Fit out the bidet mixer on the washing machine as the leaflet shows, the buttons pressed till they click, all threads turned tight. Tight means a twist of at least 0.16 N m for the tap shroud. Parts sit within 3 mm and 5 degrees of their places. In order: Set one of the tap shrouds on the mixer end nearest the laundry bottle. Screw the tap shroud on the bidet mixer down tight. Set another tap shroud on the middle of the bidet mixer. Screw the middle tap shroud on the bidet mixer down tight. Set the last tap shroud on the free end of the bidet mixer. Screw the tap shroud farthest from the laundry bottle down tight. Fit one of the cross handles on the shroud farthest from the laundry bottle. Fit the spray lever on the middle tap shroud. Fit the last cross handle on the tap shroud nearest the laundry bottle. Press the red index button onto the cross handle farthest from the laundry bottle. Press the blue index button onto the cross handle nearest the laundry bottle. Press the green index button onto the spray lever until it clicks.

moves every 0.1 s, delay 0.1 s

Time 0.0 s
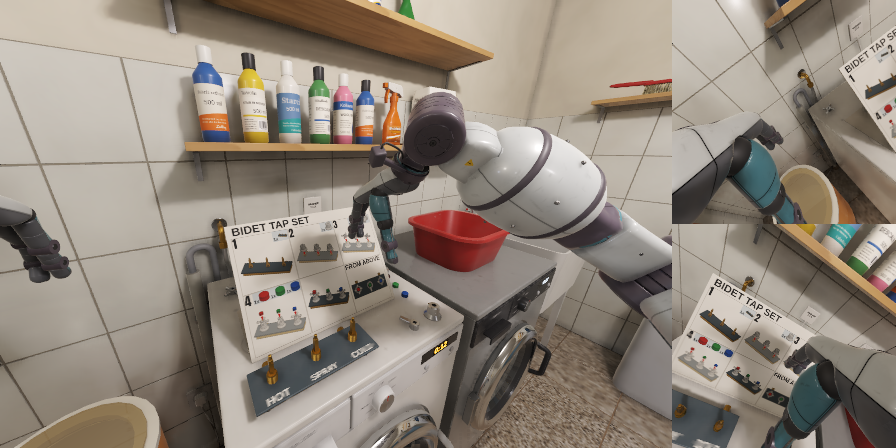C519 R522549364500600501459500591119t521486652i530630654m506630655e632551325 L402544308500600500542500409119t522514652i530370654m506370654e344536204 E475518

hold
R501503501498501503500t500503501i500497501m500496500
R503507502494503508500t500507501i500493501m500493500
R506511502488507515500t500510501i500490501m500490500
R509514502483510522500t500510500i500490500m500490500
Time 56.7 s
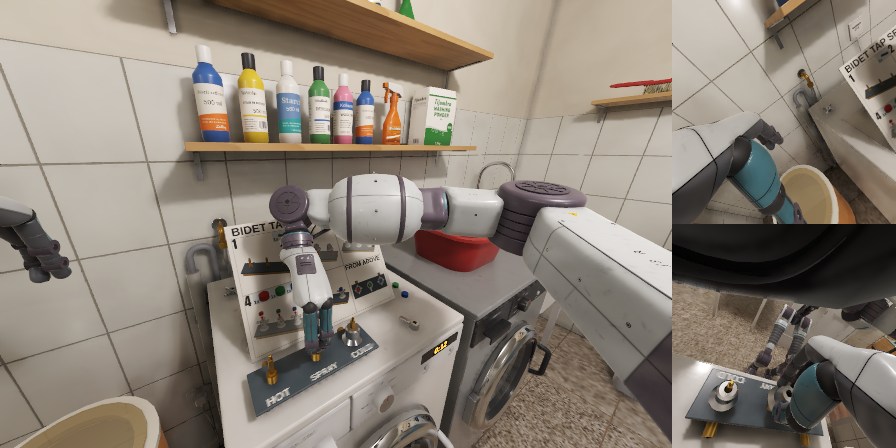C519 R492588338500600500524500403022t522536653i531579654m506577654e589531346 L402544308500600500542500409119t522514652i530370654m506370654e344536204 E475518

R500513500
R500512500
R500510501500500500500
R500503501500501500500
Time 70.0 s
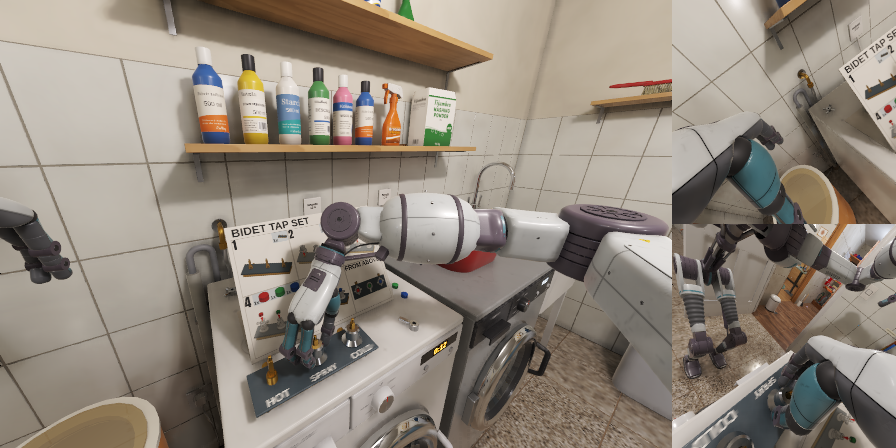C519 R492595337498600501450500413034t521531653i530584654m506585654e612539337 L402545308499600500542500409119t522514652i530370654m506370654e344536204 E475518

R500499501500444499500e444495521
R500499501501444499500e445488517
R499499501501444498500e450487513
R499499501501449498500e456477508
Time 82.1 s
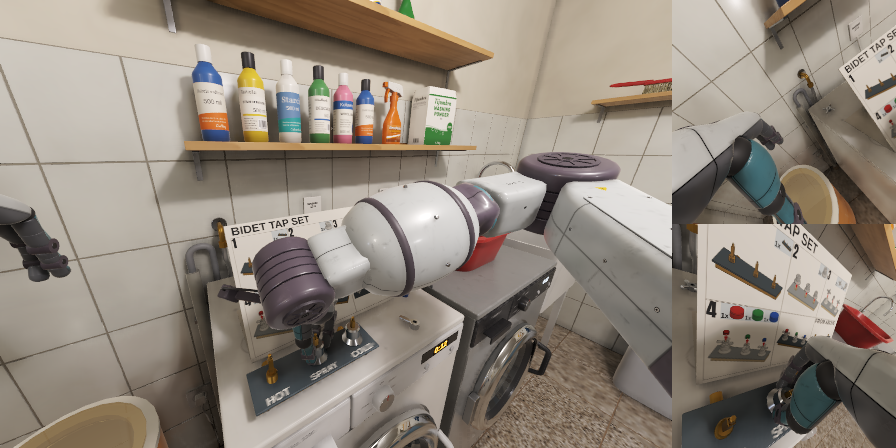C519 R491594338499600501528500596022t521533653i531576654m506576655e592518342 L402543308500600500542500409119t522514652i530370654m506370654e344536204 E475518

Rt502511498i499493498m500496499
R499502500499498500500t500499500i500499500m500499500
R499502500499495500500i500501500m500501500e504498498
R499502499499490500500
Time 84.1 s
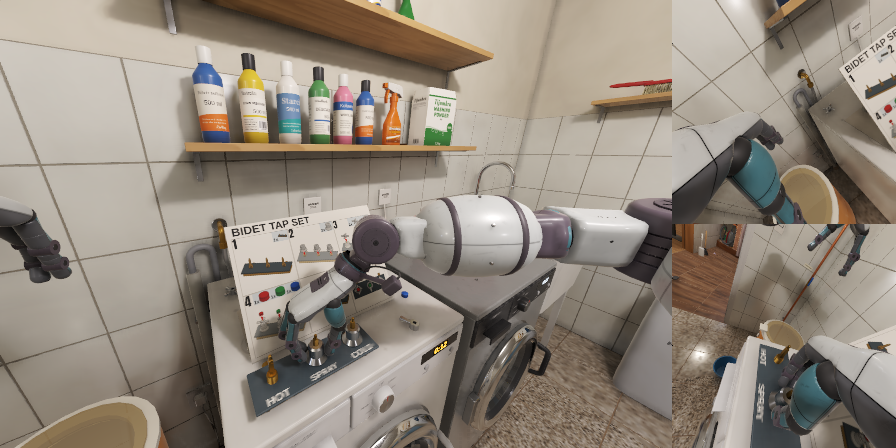C519 R491595337499600501402499480034t521531653i530585655m506585655e628534327 L402544308500600500542500409119t522514652i530370654m506370654e344536204 E475518

R500500500499459500500
R500500501500453500500e463505523
R501500501500448500500
R500500501499445499500e449502526
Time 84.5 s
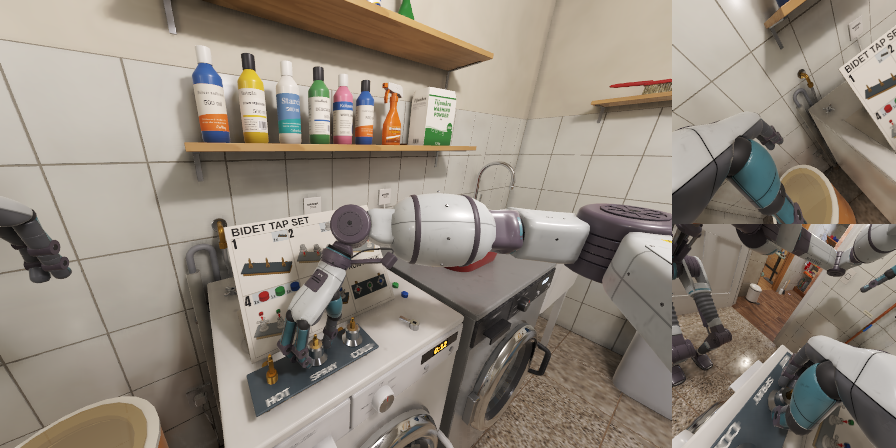C519 R492595337498600501433500425034t521531653i530585655m506585655e617538334 L402544308500600500542500409119t522514652i530370654m506370654e344536204 E475518

R500500501499444499500
R499500501500444498500e445495521
R499500501501444498500e446488517
R499499501501444499500e450487513
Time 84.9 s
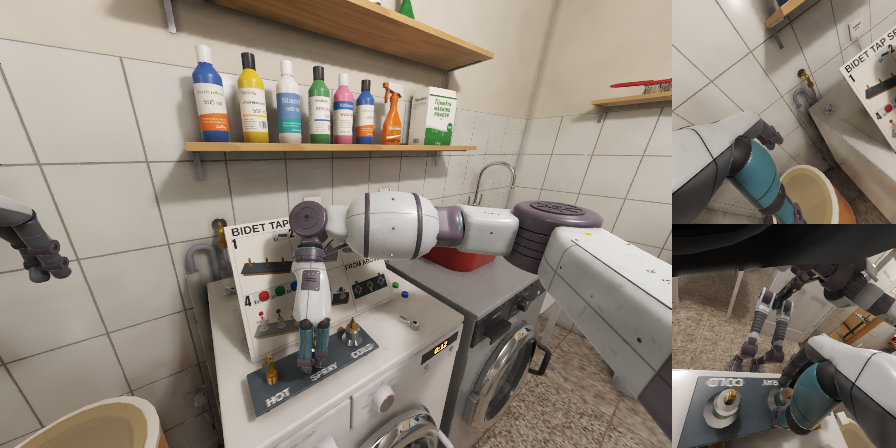C519 R492595337498600500509500400034t521531653i530585655m506585655e597539344 L402544308500600500542500409119t522514652i530370654m506370654e344536204 E475518

R499499501501449499500e456478508
R500500501501458498500e464463502 Le500500500
R500499501501470498500e474461498
R500498500501485498500 Le500500499
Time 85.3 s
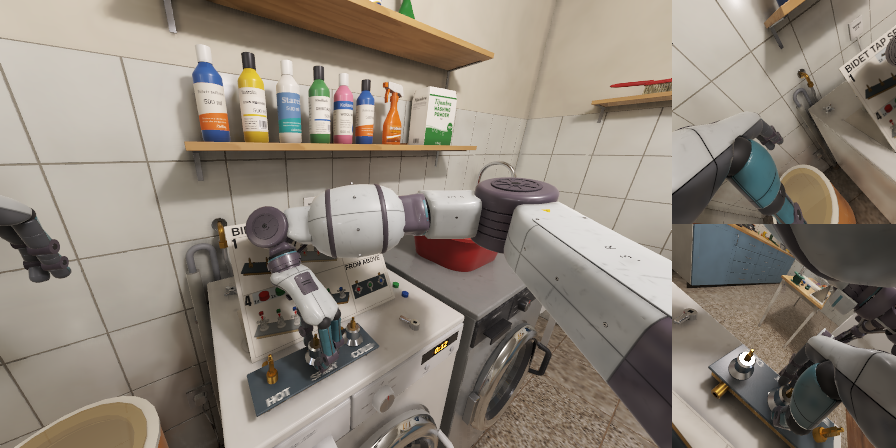C519 R492595338498600499570501428034t521531653i530585655m506585655e580529347 L402544308500600500542500409119t522514652i530370654m506370654e344536204 E475518

hold
hold
R501502500500500500500
Rt500503500i500496500m500497500
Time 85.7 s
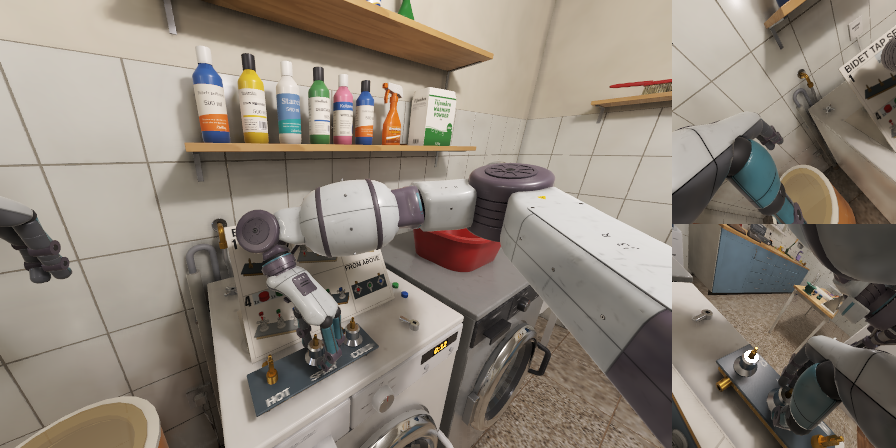C519 R492595338500600500575500434034t521531653i530585655m506585655e576523347 L402544308500600500542500409119t522514652i530370654m506370654e344536204 E475518

Rt500505500i500494500m500495500
R500500500500501500500i500494500m500495500e499491498
Rt500499500i500494500m500495500e499487497
R501499500500503500500i500499500m500495500
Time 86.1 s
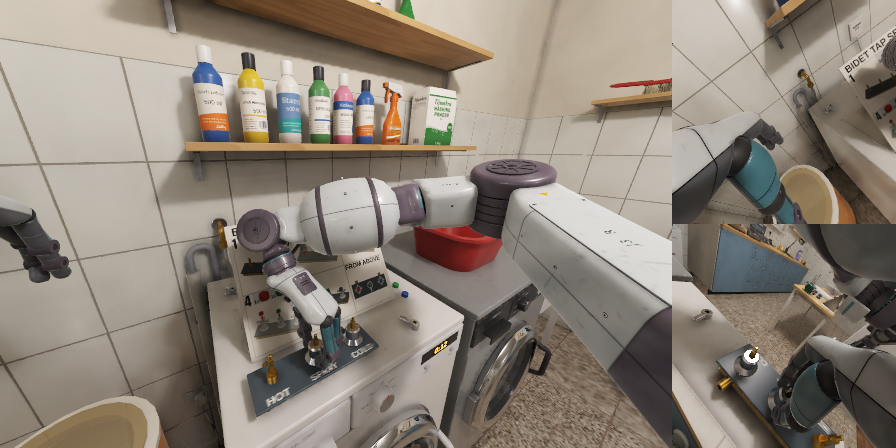C519 R492595338500600500575500434027t521533654i530580655m506580655e576521346 L402544308500600500542500409119t522514652i530370654m506370654e344536204 E475518

R500500499500506500500m500495500
R500500500500514500500t500502500i500497499m500499500e505499499
R500500500500524500500t501511498i500491498m500498499
R500500499500536500500t502520495i500485496m500495497
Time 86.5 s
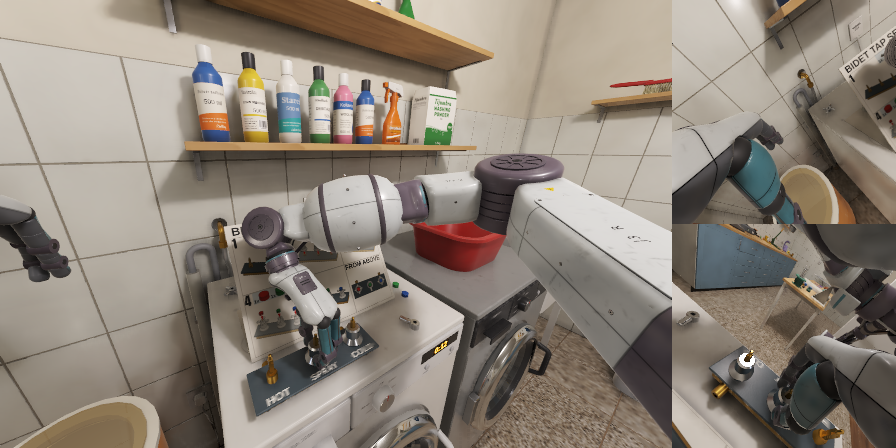C519 R492595338500600500564500423027t521531654i530579655m506577655e577520346 L402544308500600500542500409119t522514652i530370654m506370654e344536204 E475518

R500501499499546500500t503526492i499482494m500492496
R500501499499553501500e545508490
R500500499500555501500t503526492i499483494m500492497
R500500498500555500500e552503482
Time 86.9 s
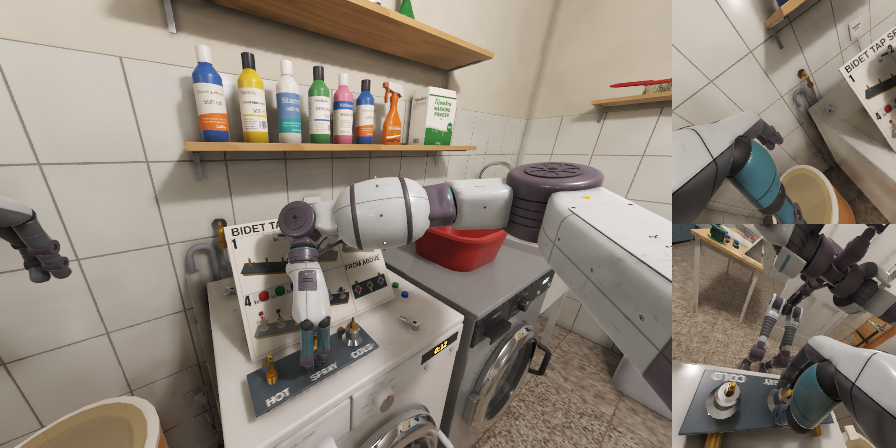C519 R492595337500600500499500400023t520534653i530576655m505577654e591522343 L402544308500600500542500409119t522514652i530370654m506370654e344536204 E475518

R499501499500555501500e553500478
R499501499500554501500e552497475
R499501499500551501500
R499501499500547501500e538493476
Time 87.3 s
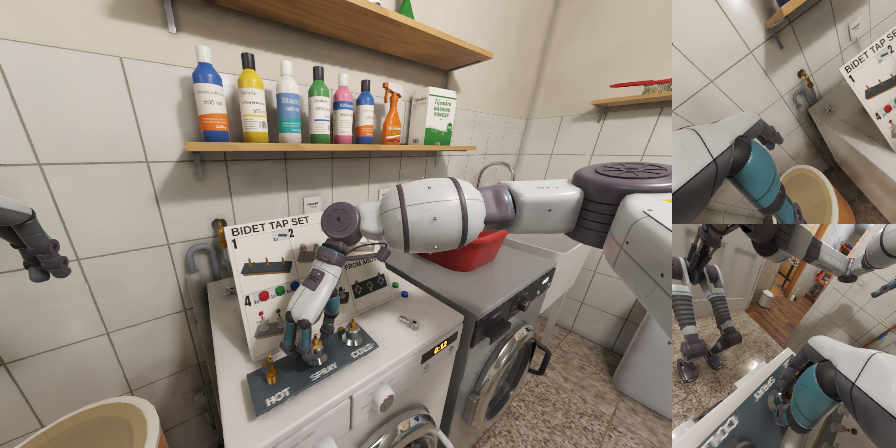C519 R492595337501600500428500431022t519533653i530576655m505576654e611522335 L402544308500600500542500409119t522514652i530370654m506370654e344536204 E475518

R499501499501540501500t506526492
R499501499501533501500e519486483
R500501499500530500500
R500501499500530500500e512493489
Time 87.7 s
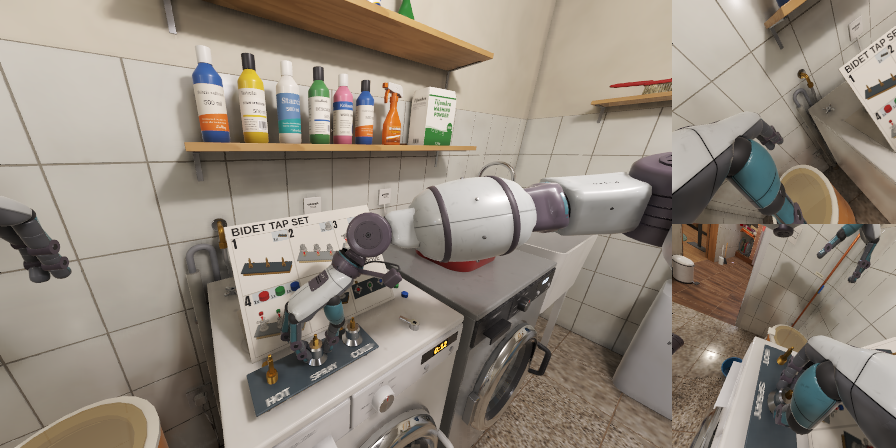C519 R491595337500600500402500480022t519533653i530575655m505576654e624518326 L402544308500600500542500409119t522514652i530370654m506370654e344536204 E475518

R500502499501529500500e511505493
R500502499501529499500e508512498
R500502499500529499500e505515501
R500502499500531499500e500520505
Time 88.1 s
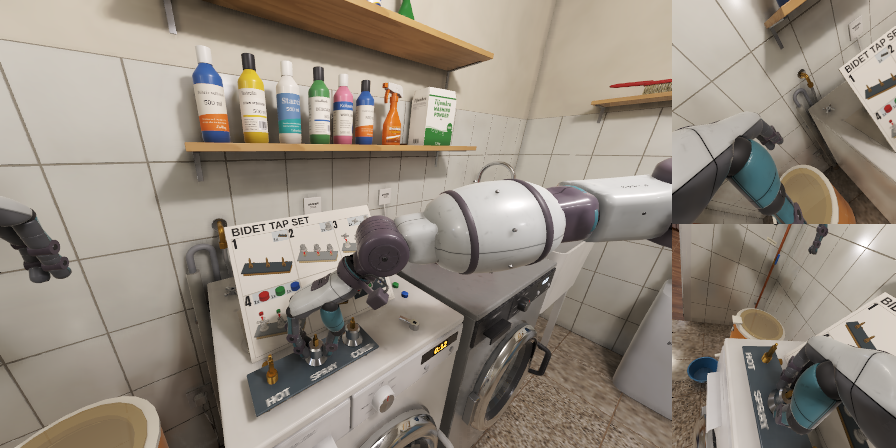C519 R491595337500600500403500524022t519534653i530575655m505577654e628518323 L402544308500600500542500409119t522514652i530370654m506370654e344536204 E475518

R500502499501533499500t507526493m501491497e496522509
R500502500501535499500e490519513
R500502500500537499500
R500502500500541499500
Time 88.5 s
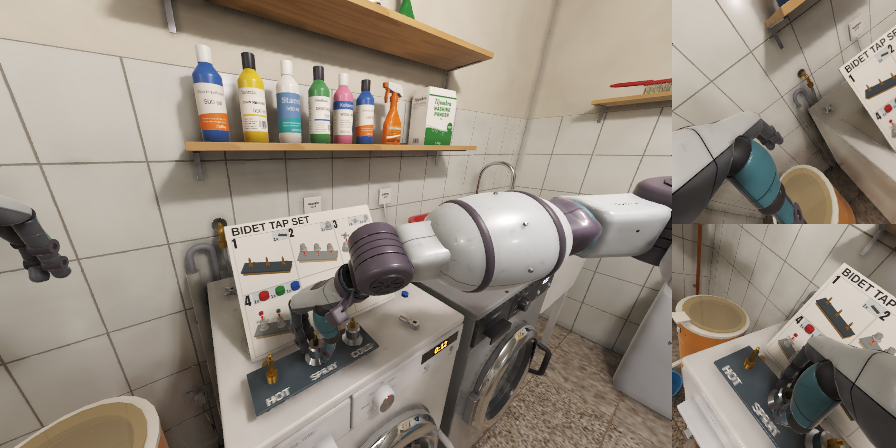C519 R491594338499600500426499567022t520534653i530576655m505577654e627526326 L402544308500600500542500409119t522514652i530370654m506370654e344536204 E475518

R499502500500544498500
R500502500500548498500e444484527
R500502500500550498500e437481526
R500502500500545498500
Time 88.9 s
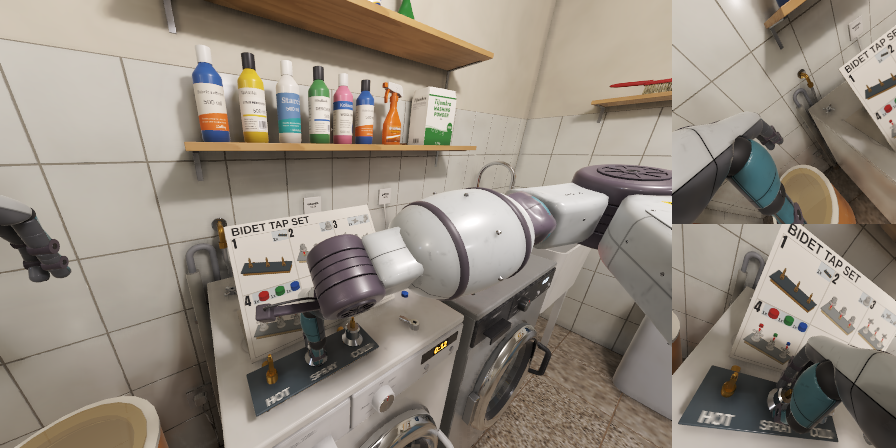C519 R491594338498600499484500599022t521534653i530576655m505577654e611523335 L402544308500600500542500409119t522514652i530370654m506370654e344536204 E475518

R500502499500536497500e451490516
R500502499500521498500
R499502499500508498500
hold
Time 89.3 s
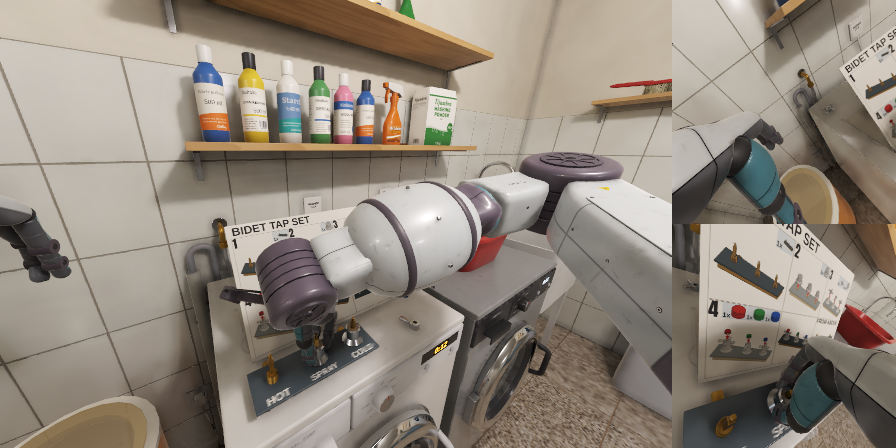C519 R491595338499600500527500596022t521534653i530576655m505576654e593518342 L402544308500600500542500409119t522514652i530370654m506370654e344536204 E475518

hold
R500502500499514500500e484497503
R500501500500529500500e468482503
R500501500500535499500e464480503
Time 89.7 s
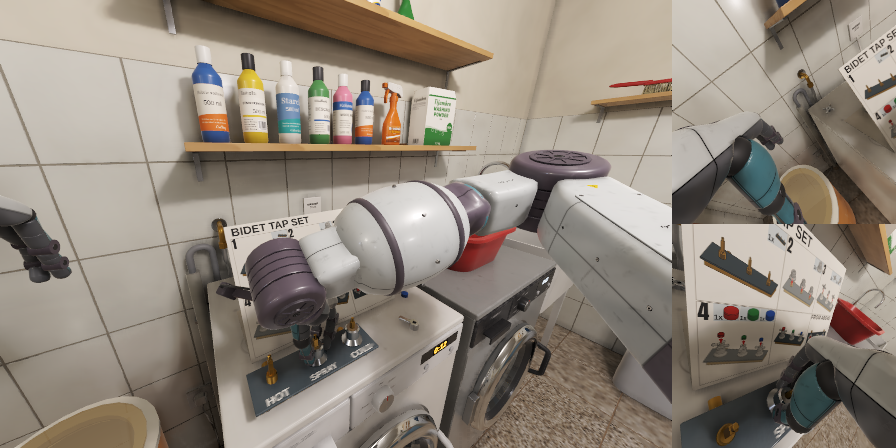C519 R491595338499600500541501591022t520534653i530576655m505576654e589518343 L402544308500600500542500409119t522514652i530370654m506370654e343536204 E475518

R500501500499533499500e467477499
R501501500499521499500t508525492
R501501499e490493499
Re497496499
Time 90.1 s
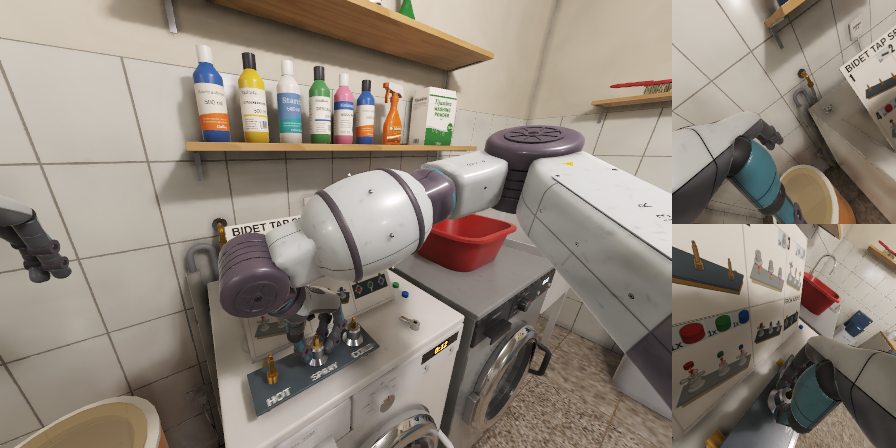C519 R491595338500600500572500570022t518534653i531575655m505577655e578509343 L402544308500600500542500409119t522514652i530370654m506370654e344536204 E475518

hold
hold
R501501499500510500500t510526492m501490496
R501501499500518500500
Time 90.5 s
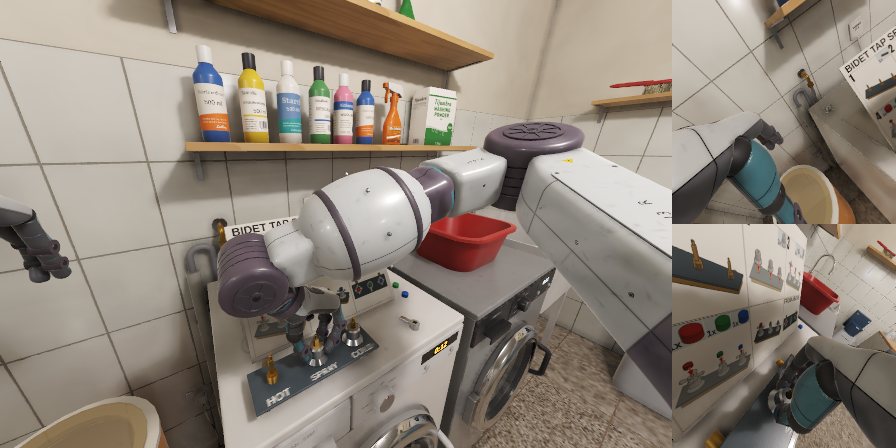C519 R491595338500600500573500569022t519534653i531575655m505577655e577508342 L402544308500600500542500409119t522514652i530370654m506370654e344536204 E475518

R501501499499521500500e486490498
R501501499499520500500e486482495
R501501499500514500500
hold
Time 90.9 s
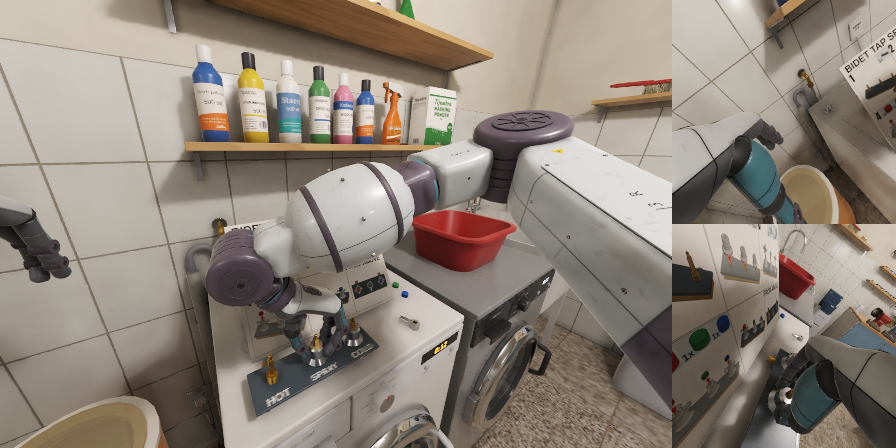C519 R491595339500600500589500546022t518534653i531575655m506578655e571504342 L402544308500600500542500409119t522514652i530370654m506370654e344536204 E475518

hold
Rt510520495i498488496m500492497
R501501498499500500500t503507499i499496499m500497499
R501501499499496500500t500499500i500501500m500501500
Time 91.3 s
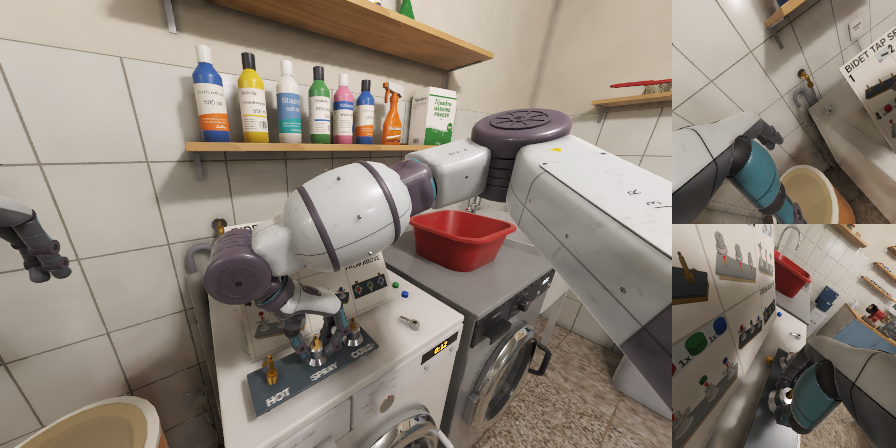C519 R491595339500600500590500545023t517534653i531575655m506578655e570504341 L402544308500600500542500409119t522514652i530370654m506370654e344536204 E475518

R501501499500490500500
R500501499500480500500m500502500
R500501499500469500500t501500500i500501500e518499497
R500500499500459501500t500497500i500502500m500503500
